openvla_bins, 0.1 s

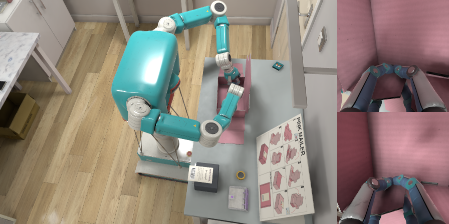R 319 7 1525, -3 49 87, 63 69 -37, 0, tips 0 -6 122, 7 0 123, 0 7 122, -10 0 122. L 401 -174 1626, 50 51 70, -72 70 0, 2, tips 0 7 123, 6 0 122, 0 -9 122, -7 0 122. Base. Camera 2160, -12 -52 -85

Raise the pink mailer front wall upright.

130 129 127 128 129 130 0 128 128 128 128 128 128 128 128 128 128 128 128 129 129 129 126 139 122 0 128 128 128 128 128 128 128 128 128 128 128 128 128 128 128
